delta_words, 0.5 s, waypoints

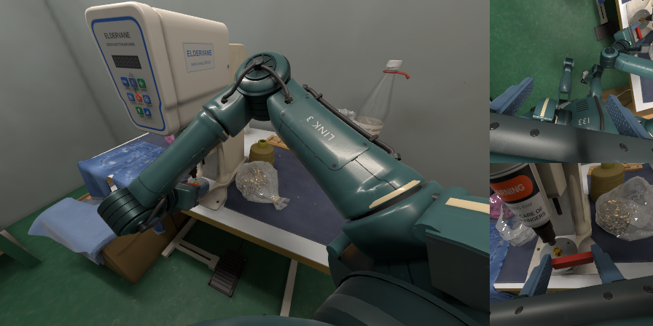R -144 322 348, 22 51 83, 97 0 -26, 59. L -284 -47 73, 0 100 0, 85 0 53, 110. Base. Head -32 35. Camera 1190, 0 57 82, 100 0 0

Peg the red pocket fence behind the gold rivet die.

R left 36 down 21 away 18 cw 9 close 10 L right 0 B500500500
